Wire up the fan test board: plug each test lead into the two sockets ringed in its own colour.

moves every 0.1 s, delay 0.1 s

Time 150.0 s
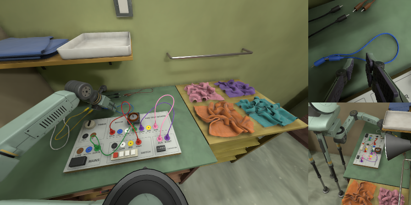C543 R434618365514589544595500470026e409569245

R504502561489530507500
R503498557489529508500
R504495553489527510500
R504496542491522511500
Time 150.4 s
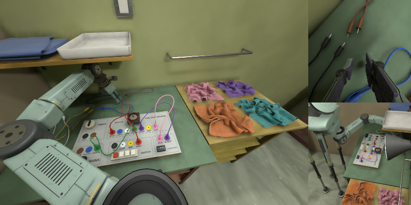C543 R436619389519596520575499434026e416568282

R503498532493517510500
R501502521495512508500
R501503514497507505500
R500502507499503503500
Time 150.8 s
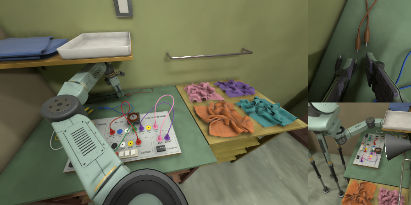C543 R437620401510599507558499419026e430566305

hold
R500500500
R500500500
R500501500500501500494
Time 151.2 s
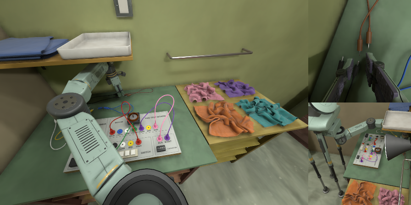C543 R437620402509599506557500418026e433566308

R500505501500503500500
R501509501500504500500
R503513502
R506513503
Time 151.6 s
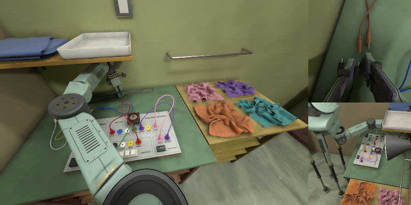C543 R437622402509599506554500416020e433567308

R511509507
R516503510
R517500511
R516500510
